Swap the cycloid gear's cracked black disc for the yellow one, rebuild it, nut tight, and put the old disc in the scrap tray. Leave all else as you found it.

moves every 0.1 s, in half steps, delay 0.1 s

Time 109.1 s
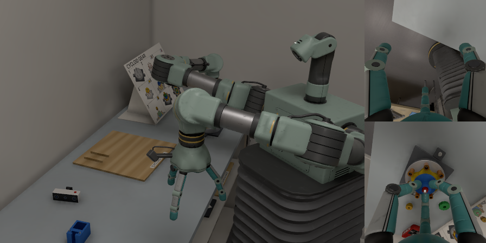C525 R538694684500600500406500533019t500483646i514509646m484510646e492624634 L511653471500600500445500583142t500582647i571459647m429459647e578603450

R501500503500484500500
R499498502
R497498501500506500500
R498500499500518500500
R499500497500526500500
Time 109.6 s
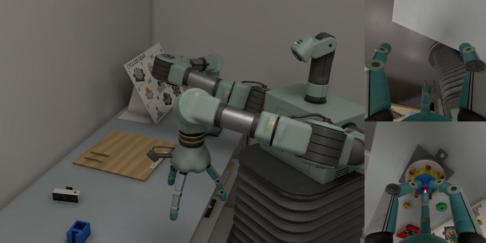C525 R538694684500600500403500526019t500483646i514509646m484509646e492624634 L511653471500600500445500583142t500582647i571459647m429459647e578603450

R502498496500528500500
R504498495500522500500
R506498496500512500500
R505498498500496500500
R504498502500484500500
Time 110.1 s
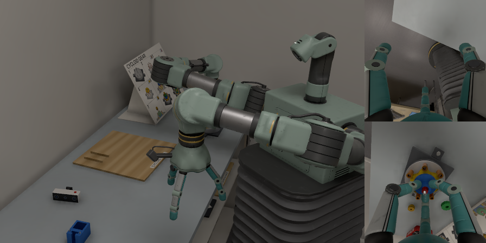C525 R538695684500600500408500540019t500483646i515508646m484510646e492626634 L511653471500600500445500583142t500582647i571459647m429459647e578603450

hold
R504498502500488500500
R502498501
hold
hold
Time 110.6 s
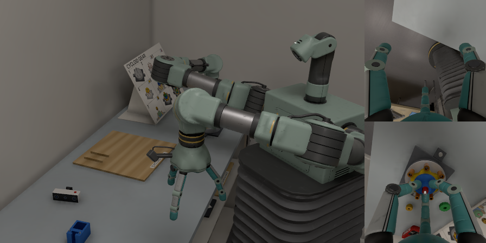C525 R538695684500600500406500533019t500483646i515508646m484510646e492625634 L511653471500600500445500583142t500582647i571459647m429459647e578603450

hold
hold
R503500499
R503504499
hold
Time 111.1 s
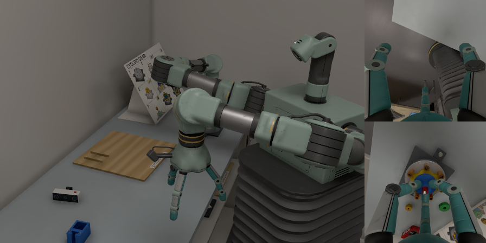C525 R538695684500600500405500532019t500483646i515508646m484510646e492625634 L511653471500600500445500583142t500582647i571459647m429459647e578603450

Rt499509496i487496494
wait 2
Rt499506497i491497496m510494495
Rt500502499i497499499m503498499
Rt500499500i501500500m499500500
Rt500498500i502501500m498501500
Rt500497500i503502500m498502500
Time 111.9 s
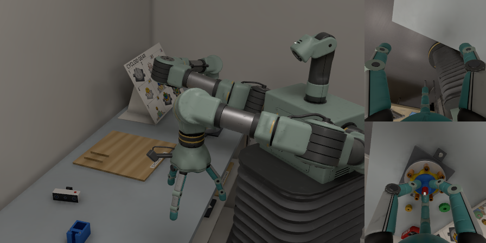C525 R538696684500600500405500533021t500482646i515509646m483510646e492626634 L511653471500600500445500583142t500582647i571459647m429459647e578603450

Rt500497500i503502500m498502500
Ri503502500m498502500
Ri503502500m498501500
Rm498501500
Rm498501500
Ri501501501
Rm499500500
Rm500499500
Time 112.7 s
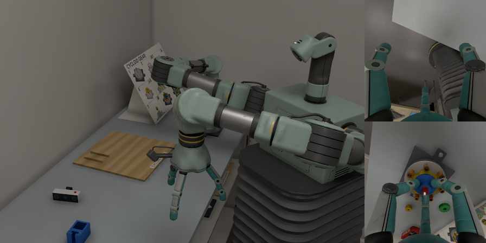C525 R538696684500600500405500533030t500478646i519511646m479513646e492626634 L511653471500600500445500583142t500582647i571459647m429459647e578603450

Rm502499500
hold
R502494501t500495500i507504500m497502500
R504482502t500487500i515509500m490506500
R504464502i516509500m490506500
R503444499i508504500
R499430502499496502500t500497500i501500500
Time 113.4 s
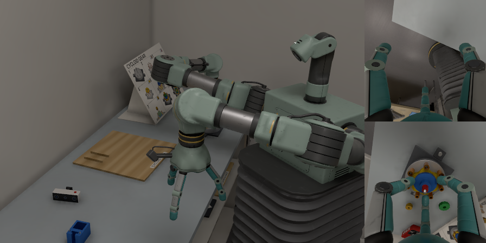C525 R538694684500600500405500533051t500467646i531518647m473516646e492625634 L511653471500600500445500583142t500582647i571459647m429459647e578603450

R490430513499484502500i498499500m498500501
R476440529499466502500i498499500
R461460549500438500500
R447478562500414500500
R438490571502396501500
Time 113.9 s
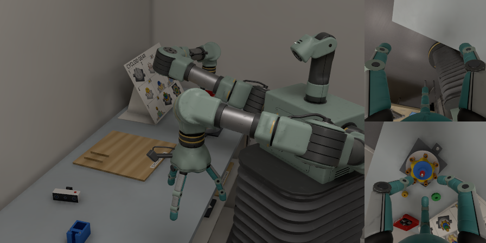C525 R534682689500600499401500514056t500464646i532518647m469518647e493617633 L511653471500600500445500583142t500582647i571459647m429459647e578603450

R435496574502386501500
R434496576502382501500
R435498574502384501500
R435508574502394501500
R440522568502410501500
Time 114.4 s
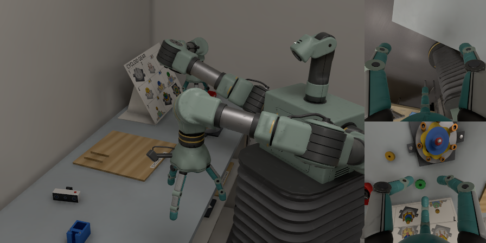C525 R522682703500600500417500444056t500464646i531518647m469518647e498611638 L511653471500600500445500583142t500582647i571459647m429459647e578603450

R449540556501438503500
R465552541501464503500
R479552524
R493544512
R498526505502498501500
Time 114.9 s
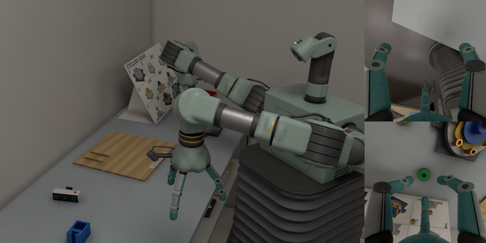C525 R514689711500600499441499419056t500464646i531518647m469518647e501613645 L511653471500600500445500583142t500582647i571459647m429459647e578603450

hold
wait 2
R503498499
hold
R503500499
R503508499
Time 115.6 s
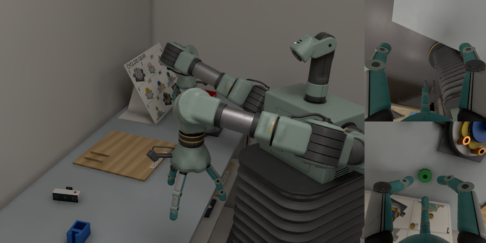C525 R513693712500600500442500419056t500464646i531518647m469518647e500615646 L511653471500600500445500583142t500582647i571459647m429459647e578603450

R504522500500502500500e500506504
R506538501
R506550501
R504554500
R504552500
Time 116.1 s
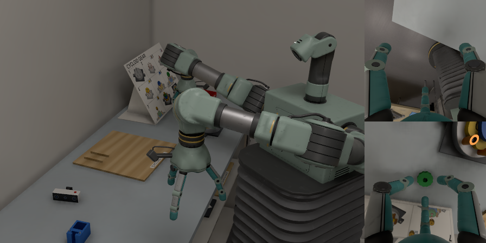C525 R513699712500600500441500419056t500464646i531518647m469518647e501617647 L511653471500600500445500583142t500582647i571459647m429459647e578603450

R504542500
R503530499
hold
hold
hold
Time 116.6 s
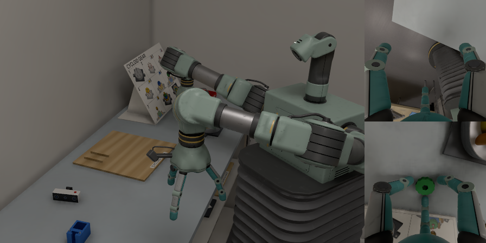C525 R513706712500600500441500419056t500464646i531518647m469518647e501621649 L511653471500600500445500583142t500582647i571459647m429459647e578603450

hold
R502498501i499500500m502499500
Rt500504501i496498500m505497500
hold
Rt500504500i496497500m505497500
Rt500506500i496497500m505497500
Rt500506500i496498500m505497500
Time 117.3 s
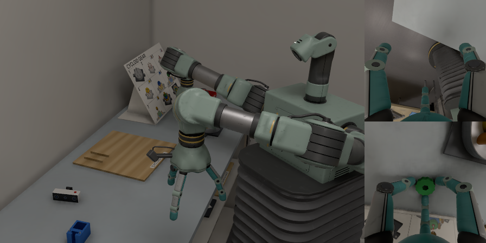C525 R513707712500600500441500419048t500468647i528516647m473515647e501621649 L511653471500600500445500583142t500582647i571459647m429459647e578603450

Rt500505500i496498500m505497500
Rt500501500i496498500m502499500
Rt500504499i496497499m505497498
Rt500508497i491494496m511494495
Rt500513495i486492494m515492493
Rt500512495
Rm514492494
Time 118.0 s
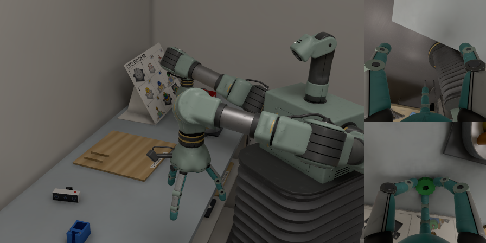C525 R513707712500600500441500419037t500474647i524513646m477513646e501621649 L511653471500600500445500583142t500582647i571459647m429459647e578603450

hold
hold
R503480499
R503462499
R506430496
R511406490
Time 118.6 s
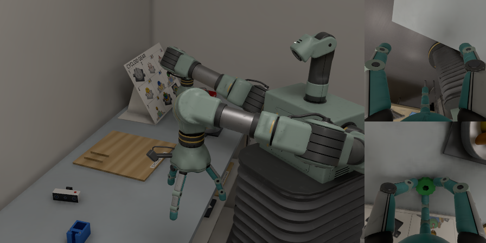C525 R513705713500600500441500419037t500474646i524514646m478513646e500620649 L511653471500600500445500583142t500582647i571459647m429459647e578603450

R526390474500498500500
R543392456500496500500
R565414430500492500500
R582440411498492499500
R591466400498490499500
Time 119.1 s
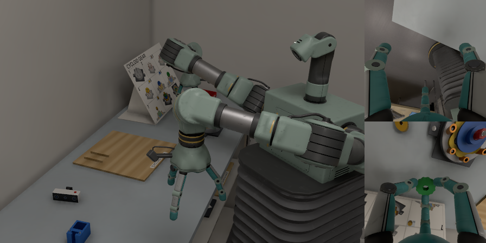C525 R518688707500600501442500418037t500474646i524514646m478513646e500610642 L511653471500600500445500583142t500582647i571459647m429459647e578603450

R592482398498490499500
R584492408498490499500
R572498420498490499500
R556506442498492499500
R537514460500492500500
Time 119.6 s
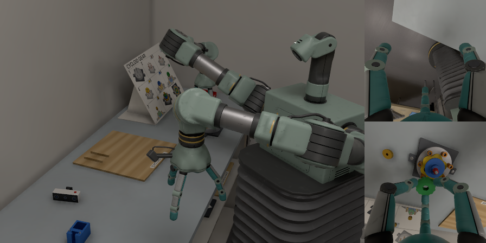C525 R533684691500600500447500415037t500474646i524514646m478513646e501600634 L511653471500600500445500583142t500582647i571459647m429459647e578603450

R523524477
R511528490
R506522496
hold
hold
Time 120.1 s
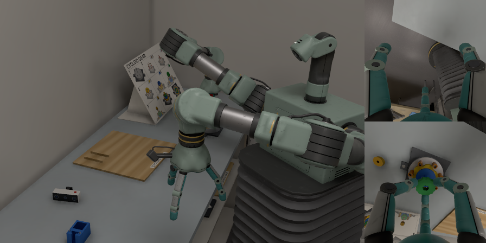C525 R538688685500600500451500413037t500474646i524514646m478513646e501600634 L511653471500600500445500583142t500582647i571459647m429459647e578603450

hold
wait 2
R503502499
R503504499
R504508500
R504508500
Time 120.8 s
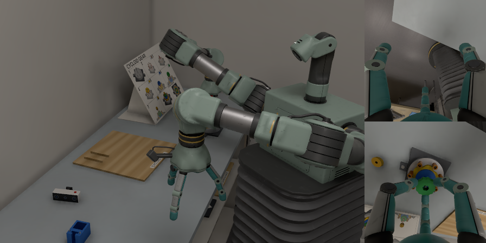C525 R538689684500600500451500413037t500474646i524514646m478513646e501601634 L511653471500600500445500583142t500582647i571459647m429459647e578603450

R503510499t500510496i486492493m513491494
R503496499
hold
hold
hold
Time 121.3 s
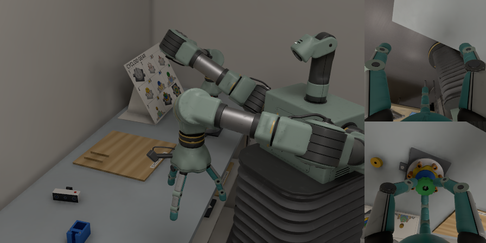C525 R539689684500600500451500413037t500474646i523513646m477512646e500601634 L511653471500600500445500583142t500582647i571459647m429459647e578603450

hold
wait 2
R500498500500498500500
R501500498500492500500
R502500496500482500500
R503500497500480500500
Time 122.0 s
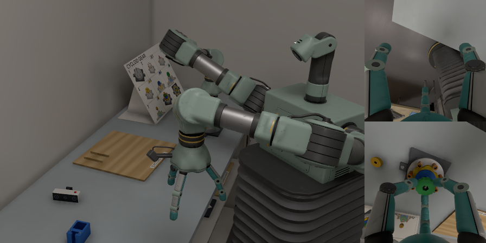C525 R538689684500600500451500413037t500474646i523513646m477512646e500601634 L511653471500600500445500583142t500582647i571459647m429459647e578603450

R507500499500484500500i487492495
R508500501500494500500
R507500503500510500500
R505500504500520500500
R503500503500528500500
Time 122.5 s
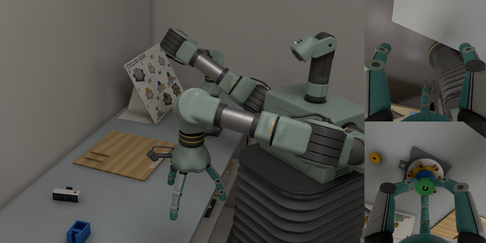C525 R539690684500600500458500409037t500474646i523513646m477512646e501600635 L511653471500600500445500583142t500582647i571459647m429459647e578603450

R501500503500528500500
R499500502
R500498500500506500500
R503498499500490500500
R505498498500484500500
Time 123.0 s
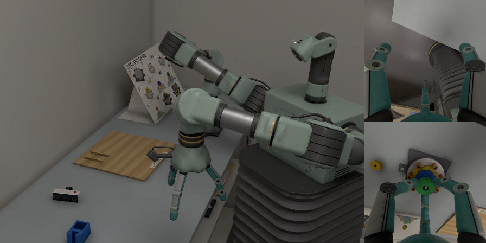C525 R538690685500600500446500416037t500474646i524513646m477512646e500603635 L511653471500600500445500583142t500582647i571459647m429459647e578603450

R505498498500486500500
hold
hold
hold
hold
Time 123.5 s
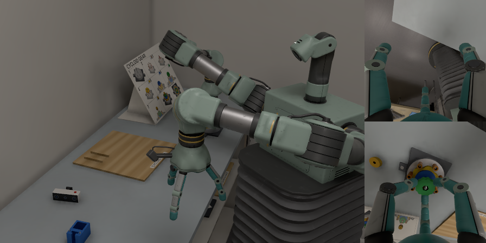C525 R538691684500600500452500412037t500474646i523513646m477512646e500602635 L511653471500600500445500583142t500582647i571459647m429459647e578603450

R503498499
R503502499
R503506499
R503508499
R504508502
hold
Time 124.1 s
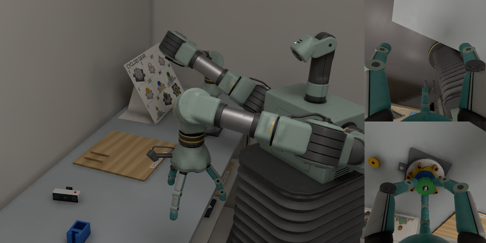C525 R538692684500600500452500412037t500474646i524513646m477512646e500602635 L511653471500600500445500583142t500582647i571459647m429459647e578603450

hold
R503498499
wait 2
Rt500506498i493495497m508496497
Rt500501500i499500500m501500500
Rt500499500i501501500m499501500
Rt500497500i502501500m498501500
Rt500496500i503502500m497501500
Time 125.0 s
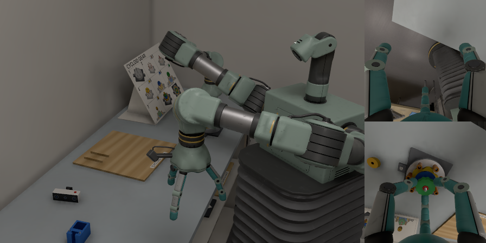C525 R538692684500600500452500412039t500472647i525514646m476513647e500603635 L511653471500600500445500583142t500582647i571459647m429459647e578603450

Rt500496500i503502500m497502500
Ri502501500m497502500
hold
Rt500499500i501500500m498501500
Rm499501500
Ri501501500
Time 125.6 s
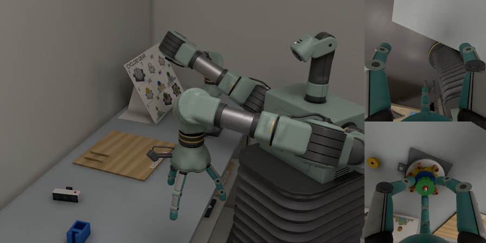C525 R538692684500600500452500412050t500467647i529517646m471516647e500603635 L511653471500600500445500583142t500582647i571459647m429459647e578603450

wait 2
R504482500t500505500i496498500m504498500
R504464502499498502500
R506444507499496502500m504498500
R508434517500488500500t500503499i496498499m504498499
R515444541500464500500t500501500i499499500m501500500
R522462571500436500500
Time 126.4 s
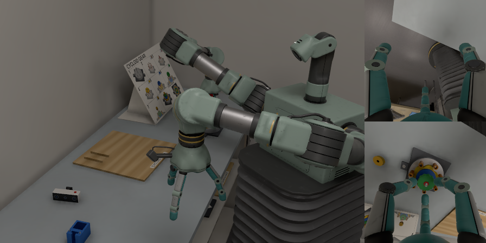C525 R539686685500600500454500411040t500472646i525514646m476514646e501599634 L511653471500600500445500583142t500582647i571459647m429459647e578603450

R530480602500408500500t500499501
R537492625500392500500t500499500
R539504635500386500500
R539514631502394501500e566522603
R532534606502418501500e537554586
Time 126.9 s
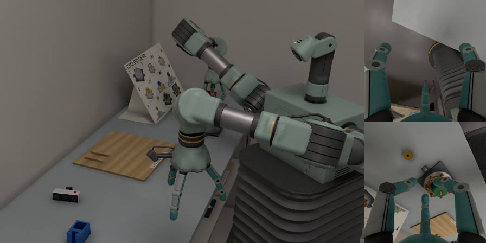C525 R543682701500600499499499400040t500472647i524514646m476514646e513594648 L511653471500600500445500583142t500582647i571459647m429459647e578603450

R523550578502448501500e512570567
R515554546502472501500
R509548524
R507530509
hold
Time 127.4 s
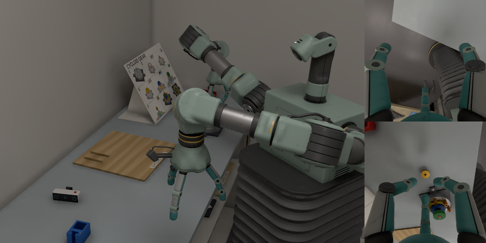C525 R547690718500600499542500409040t500472646i524514646m476514646e518604661 L511653471500600500445500583142t500582647i571459647m429459647e578603450

hold
R503500499
hold
hold
R502508501
R504520500
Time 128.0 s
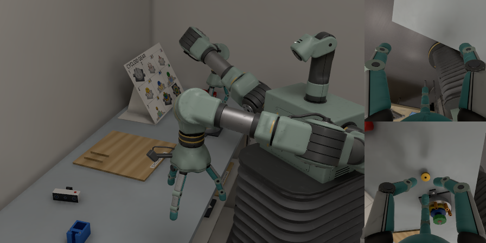C525 R548692719500600500543500410040t500472646i524514646m476514646e518605662 L511653471500600500445500583142t500582647i571459647m429459647e578603450

R504540500
R504552500
R504556500
R503552499
R503542499
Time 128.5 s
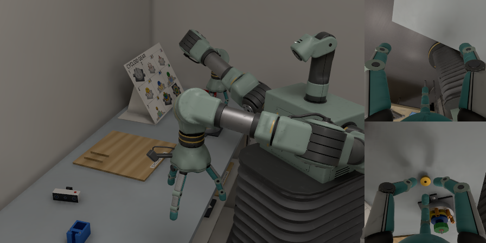C525 R548698719500600500543500410040t500472646i524514646m476514646e518609664 L511653471500600500445500583142t500582647i571459647m429459647e578603450

R503532499
R503518499
hold
hold
hold
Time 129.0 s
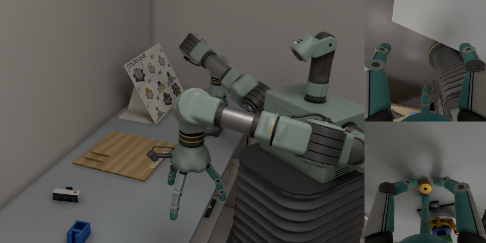C525 R548706719500600500543500410040t500472646i524514646m476514646e519612666 L511653471500600500445500583142t500582647i571459647m429459647e578603450

hold
Rt500504500i497498500m503498500
Rt500505500i496498500m504497500
hold
Rt500505500i496498500m504497500
Rt500505500i496498500m504498500
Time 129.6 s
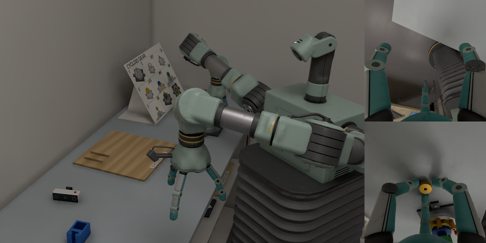C525 R548706719500600500543500410031t500477646i521512646m480512647e519612666 L511653471500600500445500583142t500582647i571459647m429459647e578603450

Rt500505500i496498500m504498500
Rt500505500i496498500m504498500
Rt500500501i496498500m501500500
Rt500502499i497498499m503498499
Rt500505497i494496496m508496496
Rt500507497i493496496m509495496
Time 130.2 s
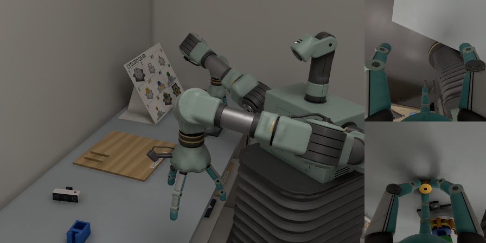C525 R548706719500600500543500410023t500481647i517510647m483510647e519612666 L511653471500600500445500583142t500582647i571459647m429459647e578603450

Rt500506497
Rm507496497
hold
hold
R503482499
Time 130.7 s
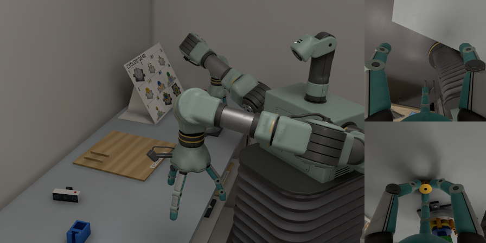C525 R548706719500600500543500410021t500482646i517510646m484510646e519612666 L511653471500600500445500583142t500582647i571459647m429459647e578603450

R503466499
R503438499
R502416495
R498398480500494500500
R492394457500484500500
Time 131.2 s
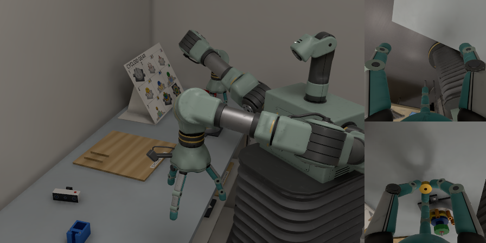C525 R548698718500600500543500410021t500482646i517510646m484510646e518608664 L511653471500600500445500583142t500582647i571459647m429459647e578603450

R484408427500464500500
R477430403500444500500
R472456385498428499500
R470476378498418499500i493496497m507495496
R471490382498414499500t500506497i491495496m509494495
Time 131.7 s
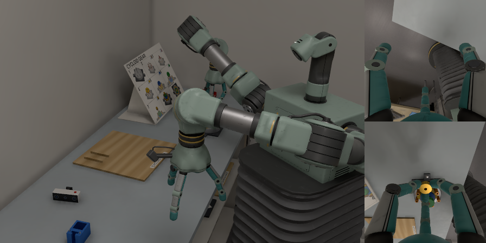C525 R544683703500600500567501426021t500482646i517510646m484510646e516592650 L511653471500600500445500583142t500582647i571459647m429459647e578603450

R476496396500416500500t500507497m510493495
R480498415500426500500t500508497i490494495
R486502437500442500500m510494495
R492508459498462499500
R498516480
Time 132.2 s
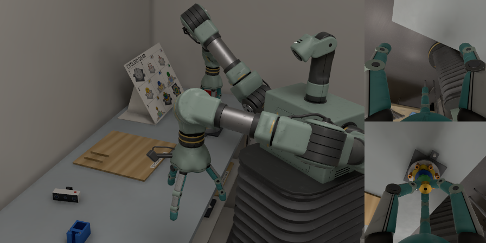C525 R539683687500600501593500463021t500482646i517509646m484509646e519579637 L511653471500600500445500583142t500582647i571459647m429459647e578603450

R500514491
hold
R503502499
hold
hold
R503498499
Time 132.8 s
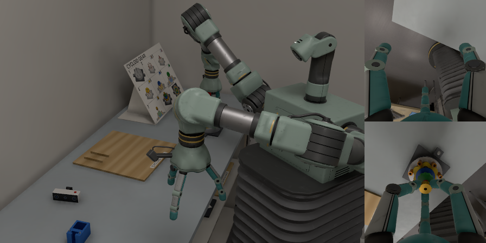C525 R538686684500600500596500471021t500482646i517509646m484509646e519579637 L511653471500600500445500583142t500582647i571459647m429459647e578603450

R503502499e490510498
R503506499e483516499
R503510499e478520499
R503508499e480518500
Re487514499
hold
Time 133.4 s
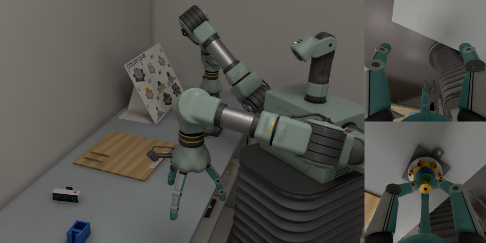C525 R538687684500600500596500471021t500482646i517509646m484509646e517581637 L511653471500600500445500583142t500582647i571459647m429459647e578603450

hold
hold
hold
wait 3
R504496500500518500500
R504496500500540500500
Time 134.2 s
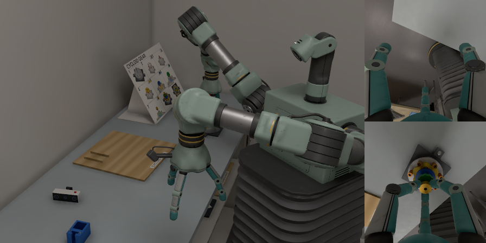C525 R538688684500600500596500471021t500482646i517509646m484509646e517582637 L511653471500600500445500583142t500582647i571459647m429459647e578603450

R504496500500580500500
R504496500500612500500
R504496500500638500500
R504496500500650500500
R504496500500654500500
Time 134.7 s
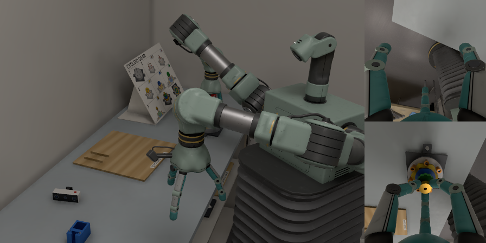C525 R538688684500600500564500423021t500482646i517509646m484509646e510588635 L511653471500600500445500583142t500582647i571459647m429459647e578603450

R504496500500656500500
R505496498500658500500
R505496498500658500500e455574489
R505496498500658500500
R505496498500658500500
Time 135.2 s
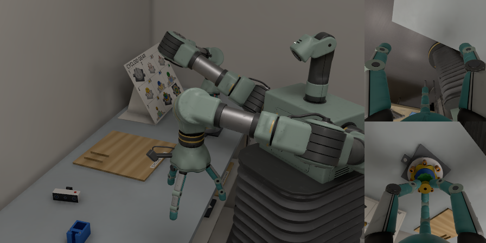C525 R538688684500600500468500405021t500482646i517509646m484509646e499602633 L511653471500600500445500583142t500582647i571459647m429459647e578603450

R505496498500658500500
R503496497500658500500
R503496497500658500500
R503496497500656500500
R503496497499656502500t500509496i490496496m509493496
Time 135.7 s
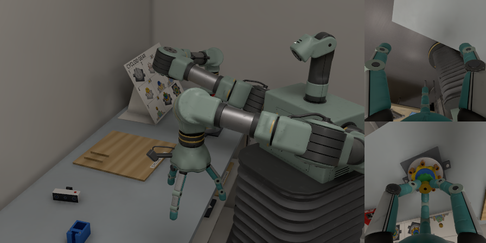C525 R538688684500600500403500477021t500482646i517509646m484509646e493617633 L511653471500600500445500583142t500582647i571459647m429459647e578603450

R503496497499658502500
R503496497499658502500
R503498497499658502500e493564506
R503498499500656500500i491494495m511493494
R503498499500656500500
